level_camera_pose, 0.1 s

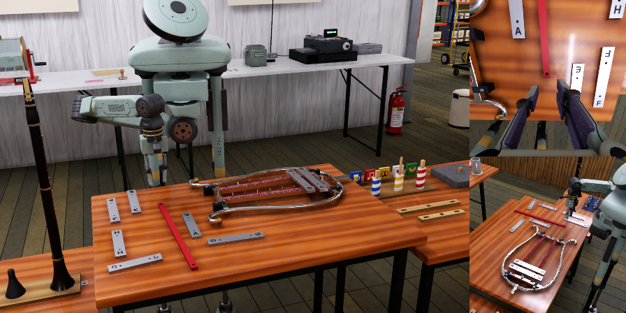R -272 614 1444, 1 100 0, -96 1 -29, 33. Base. Camera 719, -1 35 94, 100 2 0
R432653611501600500404501471033 B500500500

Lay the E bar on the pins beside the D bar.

R419655614500600500404500471033
